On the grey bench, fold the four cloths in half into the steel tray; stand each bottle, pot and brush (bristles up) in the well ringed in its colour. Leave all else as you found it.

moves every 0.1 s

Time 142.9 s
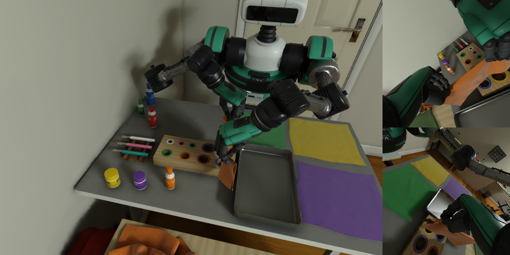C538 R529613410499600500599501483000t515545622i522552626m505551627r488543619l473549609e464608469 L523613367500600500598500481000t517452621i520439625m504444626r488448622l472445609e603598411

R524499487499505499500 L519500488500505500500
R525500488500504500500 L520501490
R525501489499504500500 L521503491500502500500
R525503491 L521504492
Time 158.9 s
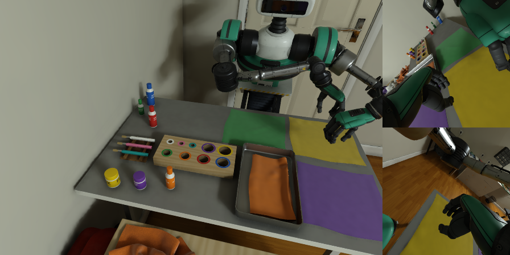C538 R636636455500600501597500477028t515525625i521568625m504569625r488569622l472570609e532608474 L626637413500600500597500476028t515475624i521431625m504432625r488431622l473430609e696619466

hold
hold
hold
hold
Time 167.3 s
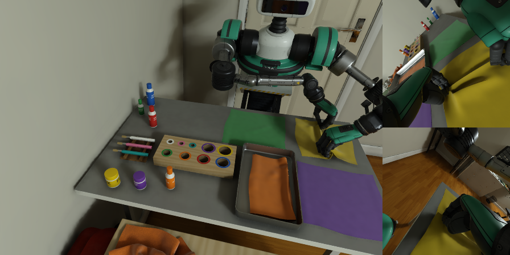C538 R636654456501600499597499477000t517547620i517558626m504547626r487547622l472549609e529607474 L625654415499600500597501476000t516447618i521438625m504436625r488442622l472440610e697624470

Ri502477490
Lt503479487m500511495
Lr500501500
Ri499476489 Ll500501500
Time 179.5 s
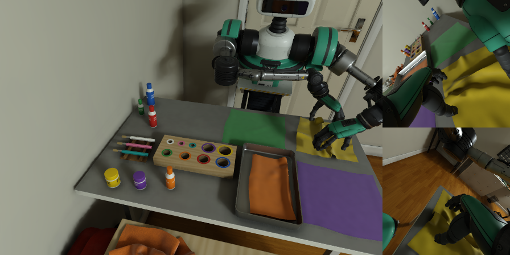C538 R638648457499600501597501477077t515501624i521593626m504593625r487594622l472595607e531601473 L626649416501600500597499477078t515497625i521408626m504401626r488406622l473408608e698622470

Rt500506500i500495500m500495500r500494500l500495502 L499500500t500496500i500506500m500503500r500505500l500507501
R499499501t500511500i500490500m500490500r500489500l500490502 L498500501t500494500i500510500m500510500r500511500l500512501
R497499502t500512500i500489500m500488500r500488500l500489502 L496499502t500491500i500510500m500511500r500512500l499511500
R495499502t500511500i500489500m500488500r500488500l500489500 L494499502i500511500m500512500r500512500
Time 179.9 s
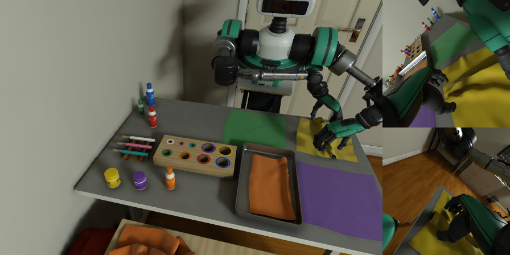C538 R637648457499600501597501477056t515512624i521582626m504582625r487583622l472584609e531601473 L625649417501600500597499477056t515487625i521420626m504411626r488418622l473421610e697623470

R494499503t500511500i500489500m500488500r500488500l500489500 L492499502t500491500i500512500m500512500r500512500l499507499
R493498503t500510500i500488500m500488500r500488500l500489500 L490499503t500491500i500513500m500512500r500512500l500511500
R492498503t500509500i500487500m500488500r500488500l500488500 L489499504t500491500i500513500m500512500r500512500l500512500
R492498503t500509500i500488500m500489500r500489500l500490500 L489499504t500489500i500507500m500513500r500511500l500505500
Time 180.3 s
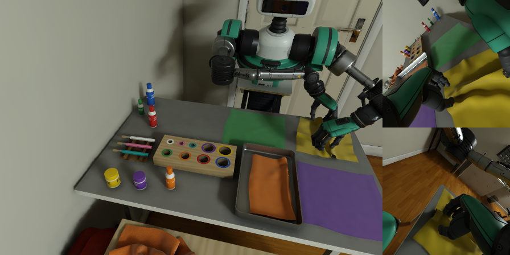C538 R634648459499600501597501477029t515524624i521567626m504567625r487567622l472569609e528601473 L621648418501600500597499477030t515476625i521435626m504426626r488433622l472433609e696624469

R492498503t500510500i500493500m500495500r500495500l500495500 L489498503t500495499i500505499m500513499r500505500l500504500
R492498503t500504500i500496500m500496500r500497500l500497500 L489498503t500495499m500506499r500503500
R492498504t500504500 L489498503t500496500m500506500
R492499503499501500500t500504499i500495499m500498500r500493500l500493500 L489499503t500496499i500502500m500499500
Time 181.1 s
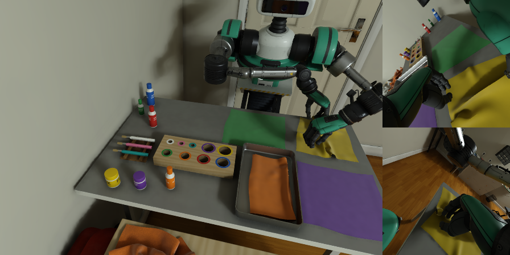C538 R628647461499600499597501476014t515532625i521561626m504562625r487562622l472564609e521601475 L612647420501600500597499477008t516463622i521442624m504438625r488438622l472436609e692626466

R493502504e492498502 L489500503500500501500t500503501i500498500m500501500
R493503504e492498502 L489501503i500497501
R493503503 L490503503
R494504502 L491503504
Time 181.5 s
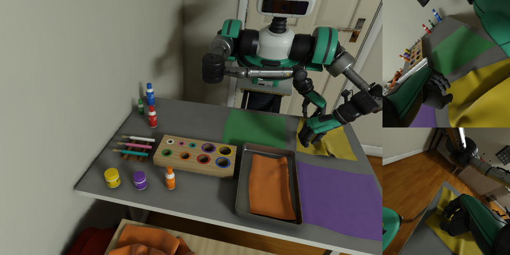C538 R625648462499600499597501476014t515532625i521561626m504562625r487562622l472564609e518601476 L608648422500600500597500477014t515468624i521439625m504439625r488438622l472436609e689627465

R496506502 L492505503
R498507502 L494507502
R499507501 L497508501
R500506500 L499508501
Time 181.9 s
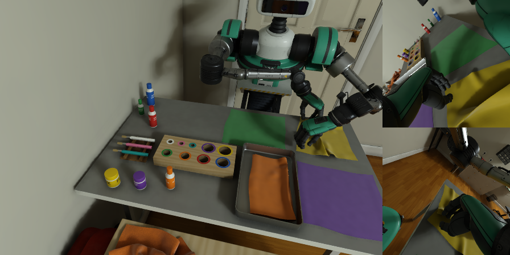C538 R624651463499600500597501476014t515532625i521561626m504561625r487562622l472564609e517602476 L606651422500600500597500477014t515468624i521439625m504439625r488438622l472436609e688629465

R500505500 L500506501
R500504500 L500505500
hold
R500501500
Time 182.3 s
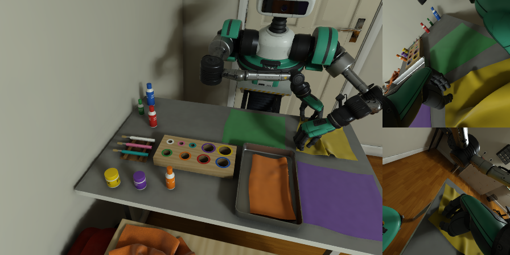C538 R624652463499600500597501476014t515532625i521561626m504561625r487562622l472564609e517603476 L605653422500600500597500477014t515468624i521439625m504439625r488438622l472436609e689629465

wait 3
R500500501 L500501501
R500501501
R500502500 L500502500
R500503500 L500502500
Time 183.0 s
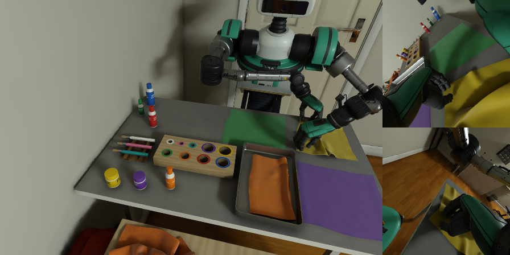C538 R624653463499600500597501476014t515532625i521561626m504561625r487562622l472564609e517603476 L605653423500600500597500477014t515468624i521439625m504439625r488438622l472436609e689629465

R500503500 L500502500
L500502500
R500502500 L500502500
Ri500501500 L500502500
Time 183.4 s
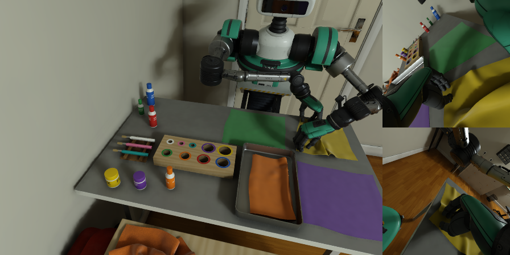C538 R624653463499600500597501476014t515532625i521561625m504561625r487562622l472564609e517604476 L605654422500600500597500477014t515468624i521439625m504439625r488438622l472436609e689630466

L500502500
hold
Lm500499501
Li500499501
Ri500502500
Rt499500500
hold
R499502500i500502501 Li500498500
R498502500 L500502500m500498500
R497502500 L498502500
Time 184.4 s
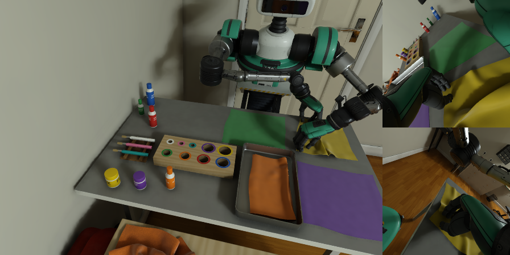C538 R624654463500600499597500476014t515532624i521562625m504561625r487562622l472564609e517604476 L605654422500600500597500477014t515468624i521439625m504439625r488438622l472436609e689630466

R495502500 L497502500i500498501
R494502500 L496502500
R493502500 L496502499m500499501
R492502500i500499500 L495502499t499499500i500496501
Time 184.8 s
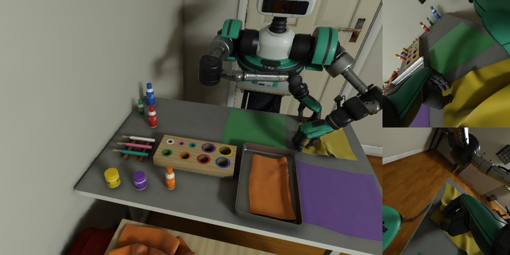C538 R622654463500600499597500476016t515532624i521565626m504561625r487562622l472564609e515604477 L605654423500600500597500477014t515469624i521441625m504438625r488438622l472436609e688630465

R491502500501500500500t500499500i500497500 L494502499i501495501
R491503500i500494499 L494502499t499499500i501494501m499498501
R491503500i500492498 L494502499
R491503500500500501500i500490498 L494502500
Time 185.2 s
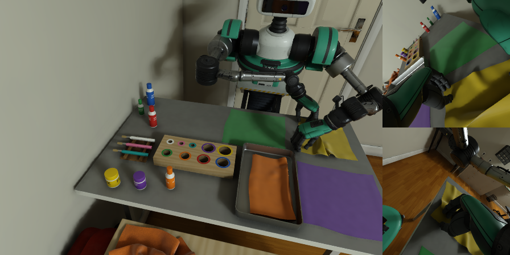C538 R620653463501600500597499477018t514532624i521567627m504561625r487562622l472564609e512604478 L603654422500600500597500477015t515469625i521439625m504439625r488438622l472436609e686630464

R491502500i500490498 L494502500t500497500i500495502
R491502500i499492498 L494501500
R491502500i499493498 L494502499m500497501
R491502500 L494502499
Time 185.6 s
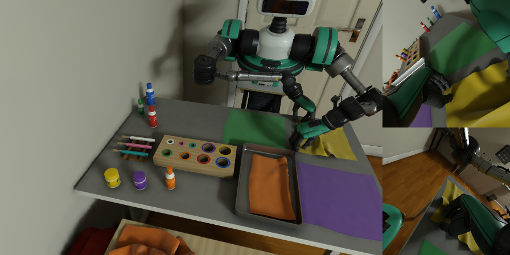C538 R617654463500600500597500477013t514532624i521558625m504562625r487562622l472564609e509604480 L601654422500600500597500477013t515467625i521440626m503438625r488438622l472436609e685631463

R492502500i500501500 L494502500t500500499
R492502500i500504501 L494502500i499494501m501498501
R491502500i500505501 L494502499t500501500
R491502500m500497499 L494502499i500493501
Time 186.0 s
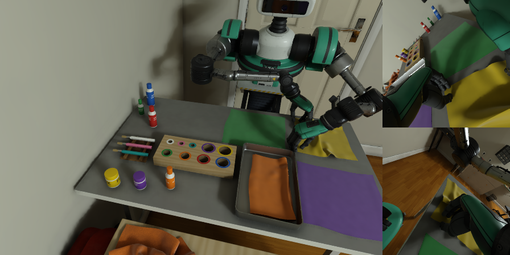C538 R614654463500600499597500477015t514532624i521560625m504564626r487562622l472564609e507604481 L599654422500600500597500477014t515467624i521439625m504438625r488438622l472436609e684631463

R492502500 L494501500i500494501m500499501
R492502499m500496499 L495502500
R493503499m500499500 L495502500
R494503500i500496499m500501500
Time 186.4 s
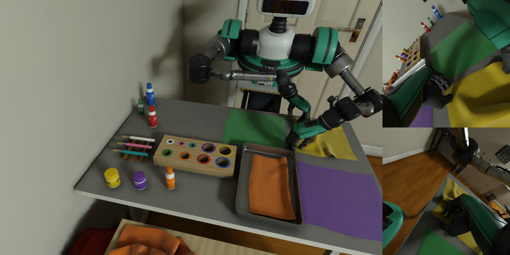C538 R612654463501600500597499477016t514532624i521565626m504560625r487562622l472564609e505604482 L598654422500600500597500477014t515468624i521438625m504439625r488438622l472436609e682631462

R495502500i500495499 L497502499
Ri500493499 Lm499497501
Ri500492498 Li501496501
Ri500492498
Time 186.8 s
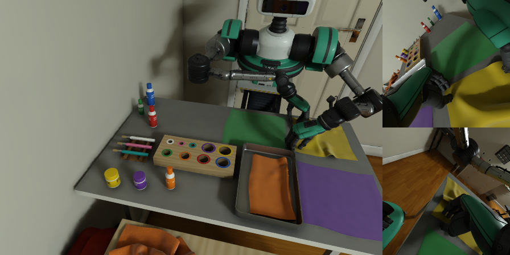C538 R611654464500600500597499477016t514532624i521563626m504562625r487562622l472564609e504604482 L597654422500600500597500477014t515468625i521438625m504439625r488438622l472436609e682632462

hold
Ri499496499
Rt501500500 L500500500
Ri500502501m500499501 L500498500
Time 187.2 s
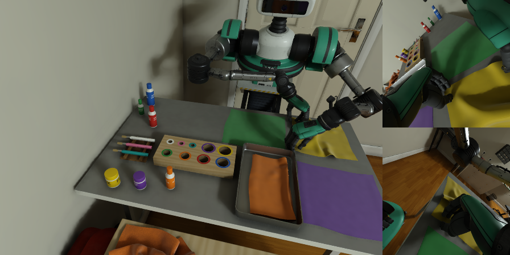C538 R611654464500600500597500477013t515532624i521557624m504562625r487562622l472564609e504604482 L597654422500600500597500477015t515468624i521437625m504438625r488438622l472436609e682632462

Ri500504501 L500495500i500497501
L502490501i500502500
L504484501i500504499m500501499
L509483501m500502499
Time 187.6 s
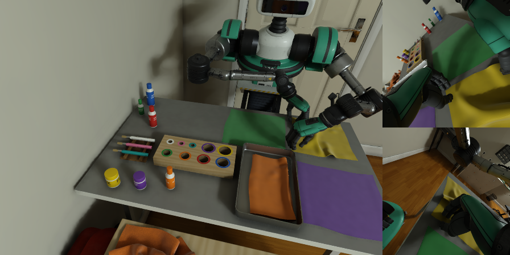C538 R611654464500600500597500477014t515532624i521561625m504562626r487562622l472564609e504604482 L598651422500600500597500477016t515468625i521436626m503436626r488438622l472436609e683630461

L515484500
L523489500
L528495500
L531499501
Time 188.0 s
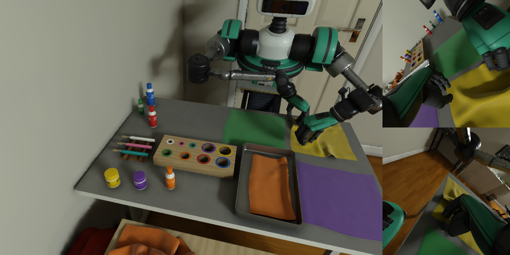C538 R611654464500600500597500477015t515532624i521561625m504562626r487562622l472564609e504604482 L607646422500600500597500477015t515468625i521438625m504438625r488438622l472436609e688627464

Rm499499499 L531500501
L531500500
L531500500500500499500
L531500502
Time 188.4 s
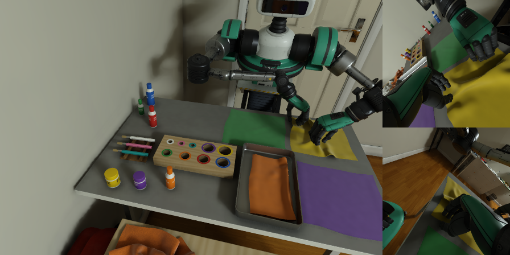C538 R611654464500600500597500477014t515532624i521561625m503561625r487562622l472564609e504604482 L619646422500600500597500477015t515468625i521438625m504438625r488438622l472436609e697624470

Rm501501500 L529500504
L526501509
L523501515
Ri501501501m500500501 L520502520e525470525
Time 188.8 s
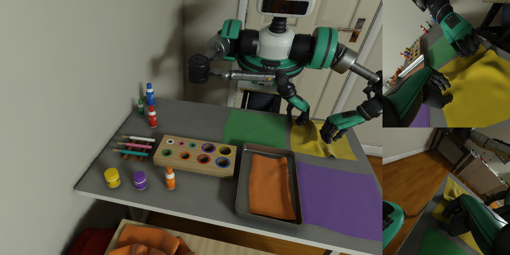C538 R611654464500600500597500477014t515532624i521561625m504562625r487562622l472564609e504604482 L630646425500600500597500477015t515468625i521438625m504438625r488438622l472436609e706617478

L517502523e525455525
L512501523500502500500e521433521
Ri500501500 L510501521e512418518
L511501518500500500500
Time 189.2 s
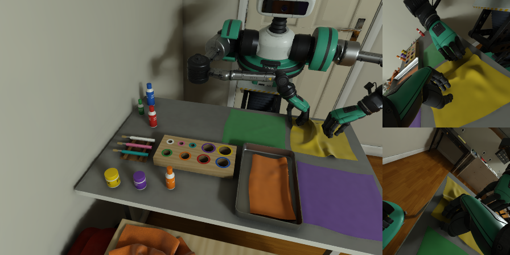C538 R611654463500600500597500477014t515532624i521561626m504561625r487562622l472564609e504604482 L636647433500600499597499476015t515468625i521438625m504438625r488438622l472436609e714592487

L511504515
Ri500501500 L509509511
L506512507
Rm500500499 L503512504
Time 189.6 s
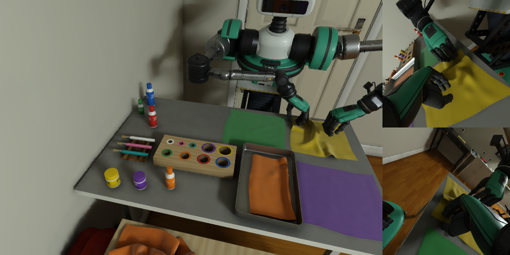C538 R611654463500600500597500477014t515532624i521561625m504561625r487562622l472564609e504604482 L640650439500600500597500477015t515468625i521438625m504438625r488438622l472436609e714578491

L501509502
L500505501
hold
Rm500500501 L500500500
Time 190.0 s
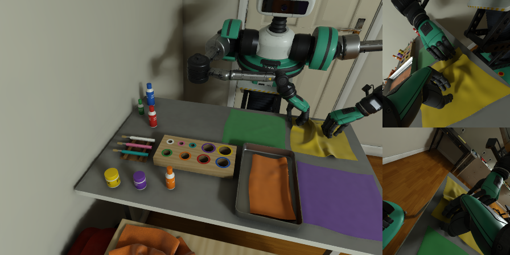C538 R611654463500600500597500477015t515532624i521561625m504562625r487562622l472564609e504604482 L640653440500600500597500477015t515468625i521438625m504438625r488438622l472436609e714578491

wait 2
L500501500
R499502500 L500502500
L500502500
L500501500
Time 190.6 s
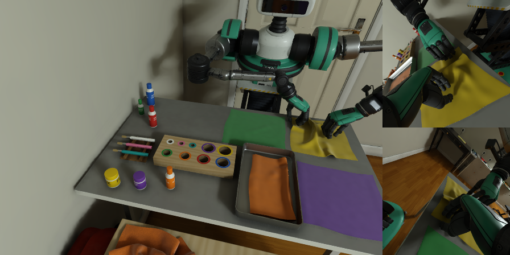C538 R611654463500600500597500477015t515532624i521562625m504562625r487562622l472564609e504604482 L640653440500600500597500477015t515468625i521438625m504438625r488438622l472436609e714579491

L500501500
L500502500
Ri499501501 L500502500
L500502500
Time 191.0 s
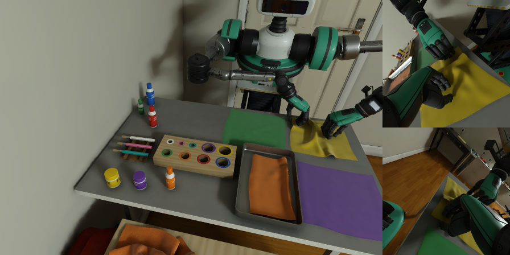C538 R611654463500600500597500477015t515532624i521561625m504562625r487562622l472564609e504604482 L640654440500600500597500477015t515468625i521438625m504438625r488438622l472436609e714579491

L500502500
hold
Ri500501500
hold
Li499500500
hold
Ri501501500m500500499 Li499501500
L502501499
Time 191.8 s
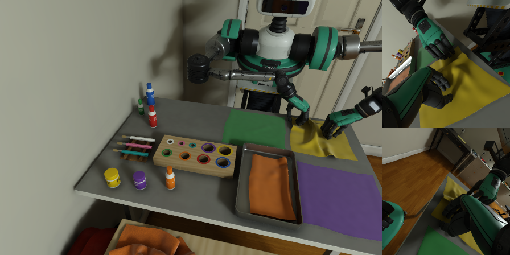C538 R610654463500600500597500477015t515532624i521562625m504562625r487562622l472564609e504604483 L640655440500600500597500477014t515468625i521438625m504438625r488438622l472436609e714580491

L503501499
R500502500m500500501 L505502498i500501500
L506502497
L508502497
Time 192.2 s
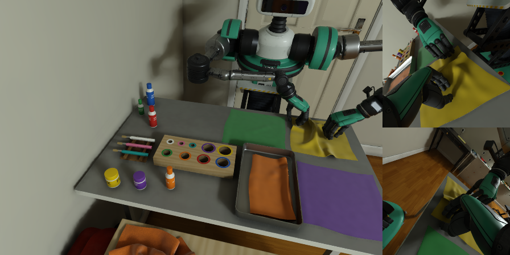C538 R610654463500600500597500476015t515532624i521562625m504561625r487562622l472564609e504604482 L641654439500600500597500477016t515468625i521435626m504438625r488438622l472436609e714579491

L509502497i500504499
L510502497i500506499
Ri500500501 L510502497
L510502497i500507498
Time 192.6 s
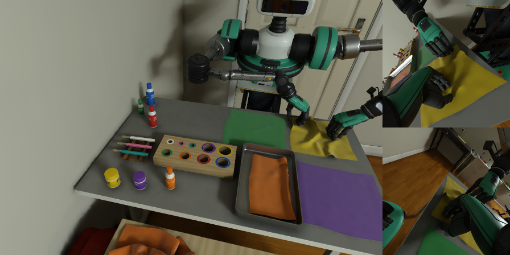C538 R610654463500600500597500476014t515532624i521561626m504561625r487562622l472564609e504604482 L645654438500600500597500477016t515468625i521436626m504438625r488438622l472436609e714578492

L510502497i500507498
Ri499501500 L510502497
L510501497
L509501498
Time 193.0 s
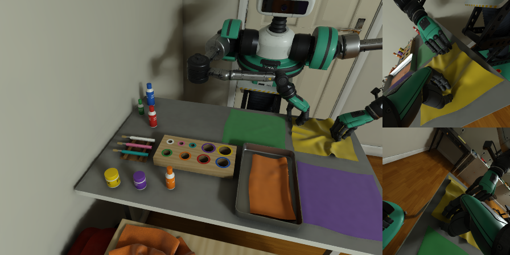C538 R611654464500600500597500477014t515532624i521561625m504561625r487562622l472564609e504604482 L649655437500600500597500477013t515468625i521442625m503437625r488438622l472436609e714577493

Ri500501500 L509502498m501501500
L509502498i500500499
L510502497i500499500
L510502497m500503499
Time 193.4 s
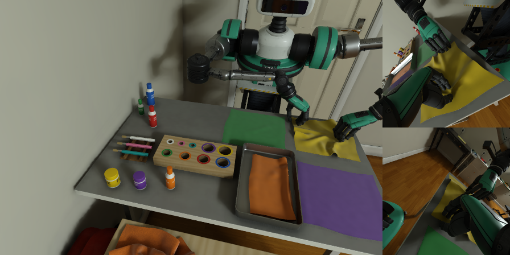C538 R610654464500600500597500477015t515532624i521562625m504562626r487562622l472564609e504604482 L651655436500600500597500477014t515468625i521440625m504436626r488438622l472436609e714576494

L509502497i500499501
Rm500500499 L508502497m500504499
L507502498i500499500
Rm500501500 L506502498m500501500
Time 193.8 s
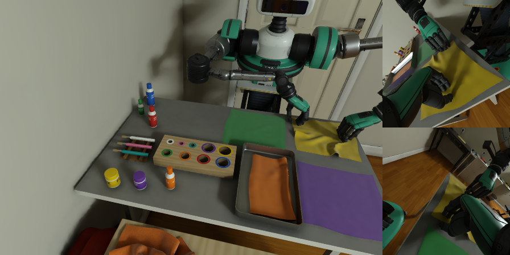C538 R610654464500600500597500477015t515532624i521562625m504561625r487562622l472564609e504604482 L654654436500600500597500477014t515467624i521436626m504440625r488438622l472436609e714576494

Lm500499500
Ri501501500
L502502500i500505499
hold
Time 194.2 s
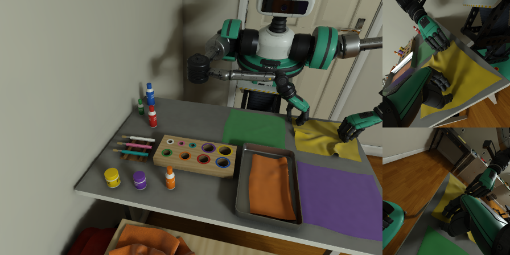C538 R610654463500600500597500477015t515532624i521562625m504562625r487562622l472564609e504604482 L655655435500600500597500477015t515467624i521435626m504439625r488438622l472436609e714575494

R500501500m500499500 Li499506499
R500500500t500494500i500507501m500506500r500506500l500506500 L501501499t500506500i499500499m500494501r500495500l500495500
R500497500t500489500i500513501m500513500r500510500l500510500 L501498499t500511500i499494499m500489501r500490500l500490500
R501493500i500515500r500510500l500510500 L499494499i500491499
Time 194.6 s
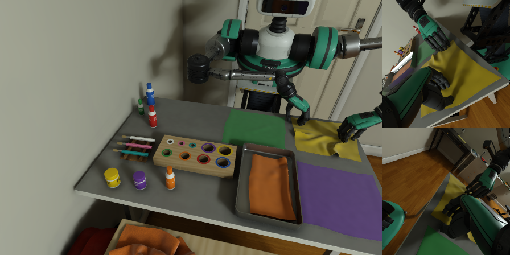C538 R610653463500600500597500477031t515525624i521571626m504571625r487569622l472571609e504604482 L655654435500600500597500477027t515475625i520433625m504431626r488431622l472429609e714575494

R502489500i500509500m500505500 L498489499
R504486500i499500500 L497486499i501496501
R507486499 L495485497
R511489497i500497500 L492487494
